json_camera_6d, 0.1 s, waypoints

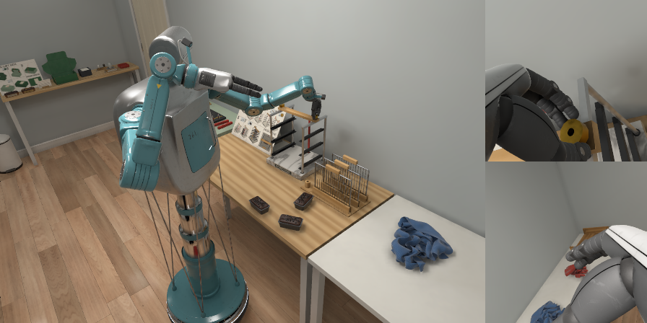R 1 -210 955, 67 6 74, 69 32 -65, 96, tips 15 -12 123, 21 106 124, 4 106 125. L 375 -239 1754, 9 85 51, -46 49 -74, 29, tips 16 -24 125, 24 -68 125, 7 -68 125. Base. Camera 1871, -8 -85 -52
{"right": {"position": [0.001, -0.210, 0.955], "rotation": [0.282, -0.944, -0.173, 0.689, 0.325, -0.648], "gripper": 0.096, "thumb": [0.015, -0.012, 0.123], "index": [0.021, 0.106, 0.124], "middle": [0.004, 0.106, 0.125]}, "left": {"position": [0.375, -0.239, 1.754], "rotation": [0.886, 0.168, -0.433, -0.455, 0.494, -0.740], "gripper": 0.029, "thumb": [0.016, -0.024, 0.125], "index": [0.024, -0.068, 0.125], "middle": [0.007, -0.068, 0.125]}, "base": [0.000, 0.000, 0.000]}

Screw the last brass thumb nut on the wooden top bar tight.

{"right": {"position": [0.001, -0.209, 0.955], "rotation": [0.279, -0.944, -0.175, 0.688, 0.323, -0.650], "gripper": 0.096, "thumb": [0.015, -0.012, 0.123], "index": [0.021, 0.106, 0.124], "middle": [0.004, 0.106, 0.125]}, "left": {"position": [0.375, -0.240, 1.754], "rotation": [0.996, -0.080, -0.032, 0.014, 0.521, -0.853], "gripper": 0.024, "thumb": [0.016, -0.030, 0.124], "index": [0.023, -0.067, 0.125], "middle": [0.007, -0.066, 0.125]}, "base": [0.000, 0.000, 0.000]}
